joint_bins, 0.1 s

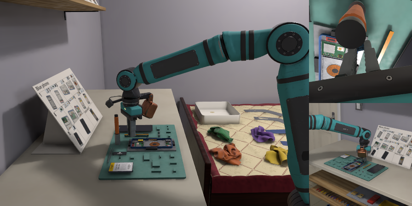R joints 15 10 100 0 69 132, 718 -175 848, 1 0 -100, 54 -84 0, 15. Base. Camera 538 821 1274, 8 -95 -29, -100 -8 -1

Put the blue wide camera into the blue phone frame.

128 126 131 128 126 149 29 128 128 128
